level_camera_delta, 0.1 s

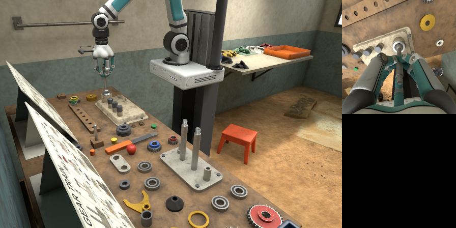R -321 391 1198, 0 100 0, 58 0 81, 8, tips 0 -11 146, 12 -3 146, 8 10 146, -7 10 146, -11 -3 147. Base. Camera 572, 2 45 89, 100 -4 0

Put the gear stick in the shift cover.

R500511500500500500492t500515491i477506485m487482485r513482485l523506484 B500500500
